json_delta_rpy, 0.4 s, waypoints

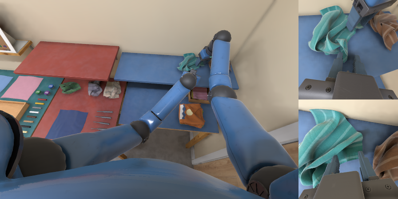R 769 -264 1163, 27 10 -96, 35 -94 0, 47. L 656 -200 1160, 75 -31 -59, -39 -92 0, 27. Base. Camera 99 7 1755, 51 6 -86, 11 -99 0

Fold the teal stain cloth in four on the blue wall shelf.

{"right": {"position": {"x": 3.6, "y": 1.8, "z": -10.8}, "rotation": {"roll": 0.1, "pitch": -0.2, "yaw": -1.4}}, "left": {"position": {"x": 5.6, "y": -1.9, "z": -3.3}, "rotation": {"roll": -0.5, "pitch": 0.0, "yaw": 0.0}, "grip": 0.20}, "base": {"forward": -0.1, "left": 0.0, "turn_left": 0.0}}
